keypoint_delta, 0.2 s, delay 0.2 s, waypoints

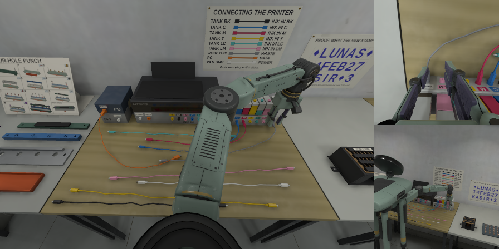R 408 488 510, 0 100 1, -100 0 -3, 34. Base. Head 0 45. Camera 571, 0 71 71, 100 0 0

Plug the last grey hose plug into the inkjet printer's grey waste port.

R392494462513500517487500480 B500500500
